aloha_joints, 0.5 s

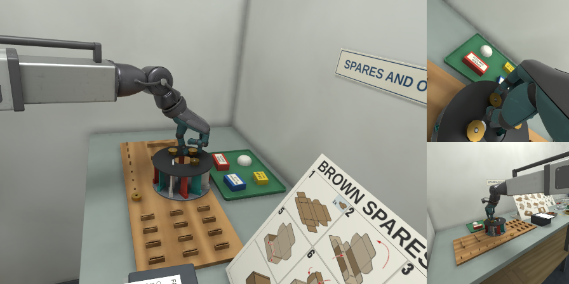R joints -3 86 146 -11 -51 19, 782 30 958, -1 1 -100, 98 -20 -1, 9, tips 15 29 122, 15 68 123, 6 37 87, -9 32 78, -18 32 70. Torso joints 705. Base. Camera 439 -605 1335, 49 76 -43, 86 -50 9
[-0.056, 1.499, 0.146, -0.187, -0.892, 0.333, 0.10, 0.015, 0.029, 0.122, 0.015, 0.068, 0.123, 0.006, 0.037, 0.087, -0.009, 0.032, 0.078, -0.018, 0.032, 0.070, 0.705, 0.000, 0.000, 0.000]

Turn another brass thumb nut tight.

[-0.189, 1.507, 0.225, -0.641, -1.482, 1.565, 0.00, 0.016, 0.044, 0.118, 0.017, 0.057, 0.121, 0.007, 0.035, 0.083, -0.009, 0.031, 0.074, -0.016, 0.031, 0.066, 0.705, 0.000, 0.000, 0.000]
